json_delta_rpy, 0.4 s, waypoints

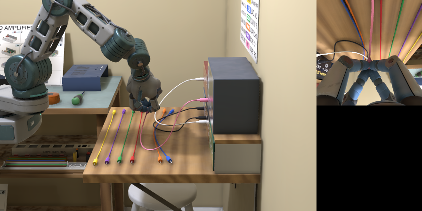R 567 4 93, 8 59 -80, -63 65 42, 4, tips 0 -14 155, 13 0 155, 0 10 153, -10 0 153. Base. Camera 670 -1697 604, -4 96 -29, 100 3 -2

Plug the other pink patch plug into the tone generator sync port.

{"arm": {"position": {"x": 24.7, "y": 15.5, "z": 16.4}, "rotation": {"roll": -1.4, "pitch": 0.4, "yaw": -17.9}, "grip": 0.00, "thumb": {"thumb_x": 0.0, "thumb_y": 12.0, "thumb_z": -5.9}, "index": {"index_x": -17.0, "index_y": 0.0, "index_z": -10.0}, "middle": {"middle_x": 0.0, "middle_y": -13.1, "middle_z": -8.0}, "ring": {"ring_x": 13.0, "ring_y": 0.0, "ring_z": -8.0}}}
